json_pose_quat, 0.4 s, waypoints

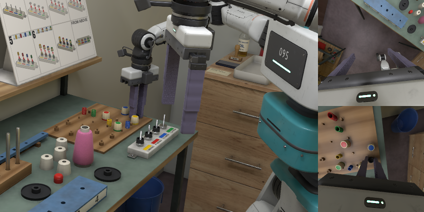R 399 -459 24, 0 0 -100, -86 -52 0, 22. L 496 290 342, 0 0 -100, 0 -100 0, 128. Camera 775 1157 696, -25 -90 -36, -97 23 11
{"right": {"position": [0.399, -0.459, 0.024], "rotation": [0.001, 0.871, -0.491, 0.000], "gripper": 0.022}, "left": {"position": [0.496, 0.290, 0.342], "rotation": [0.000, 1.000, 0.000, 0.000], "gripper": 0.128}}

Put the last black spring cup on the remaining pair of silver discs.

{"right": {"position": [0.399, -0.459, 0.035], "gripper": 0.000}}
